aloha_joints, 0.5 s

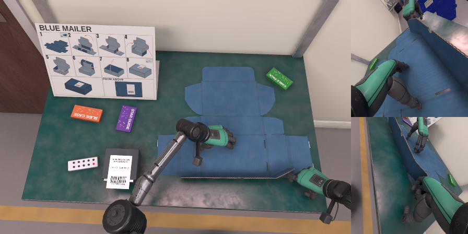R joints 54 81 -71 124 69 -36 1, 410 -219 786, -1 0 -100, 71 71 -1, 30, tips 16 16 107, 16 78 108, 6 44 74, -10 40 66, -22 39 60. L joints 63 32 -59 77 88 -65 -54, 552 67 795, 3 -3 -100, -10 99 -3, 96, tips 15 12 122, 21 -106 124, 4 -107 125, -13 -107 122, -28 -104 102. Torso joints 218. Base. Camera 210 210 1848, 40 1 -91, 2 -100 0
[1.094, 0.552, -1.035, 1.343, 1.535, -1.143, -0.951, 1.00, 0.015, 0.012, 0.122, 0.021, -0.106, 0.124, 0.004, -0.107, 0.125, -0.013, -0.107, 0.122, -0.028, -0.104, 0.102, 0.941, 1.407, -1.245, 2.164, 1.212, -0.637, 0.009, 0.32, 0.016, 0.016, 0.107, 0.016, 0.078, 0.108, 0.006, 0.044, 0.074, -0.010, 0.040, 0.066, -0.022, 0.039, 0.060, 0.218, 0.000, 0.000, 0.000]

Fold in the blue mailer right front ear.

[1.093, 0.529, -1.054, 1.302, 1.521, -1.145, -0.959, 0.92, 0.013, 0.007, 0.124, 0.021, -0.106, 0.124, 0.002, -0.107, 0.127, -0.013, -0.107, 0.122, -0.028, -0.104, 0.102, 1.093, 1.178, -1.293, 1.910, 1.564, -0.781, -0.535, 0.32, 0.016, 0.016, 0.106, 0.015, 0.078, 0.108, 0.006, 0.044, 0.074, -0.010, 0.041, 0.066, -0.021, 0.040, 0.060, 0.218, 0.000, 0.000, 0.001]
